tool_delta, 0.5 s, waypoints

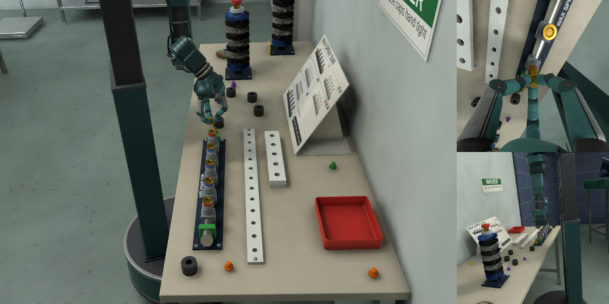R -81 746 1241, 0 100 0, -98 0 18, 10, tips 0 -12 152, 12 7 152, -11 6 152. Base. Camera 895, -2 58 81, 100 3 0

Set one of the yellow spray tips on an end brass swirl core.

R501500513500500500490t500510495i486492492m515492491 B500500500
